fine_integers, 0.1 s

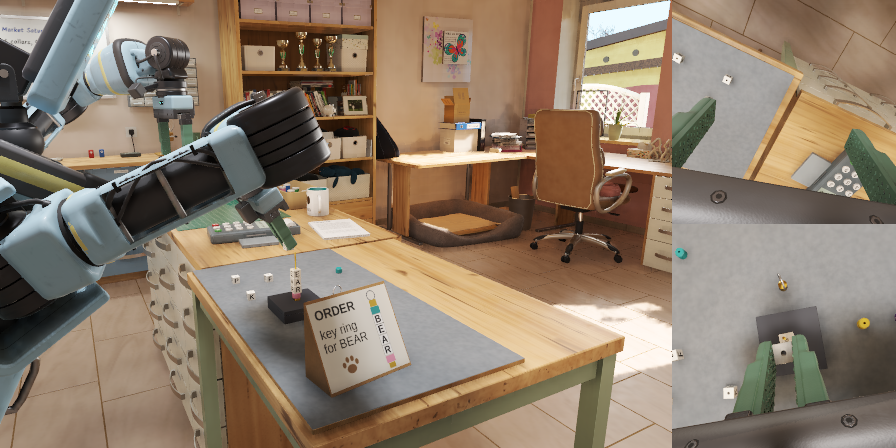R 520 -138 157, 49 -10 -87, -18 -98 1, 15. L 458 196 307, 0 0 -100, 0 100 0, 110. Base. Camera -3 -913 425, 62 74 -25, 77 -64 -1
51991,-13828,15746,29705,-2602,7906,1544,45803,19632,30674,-5,-31413,1,11000,0,0,0

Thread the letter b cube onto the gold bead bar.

52476,-13949,15646,29702,-2623,7909,961,45798,19609,30704,-3,-31414,2,11000,-10,1,0
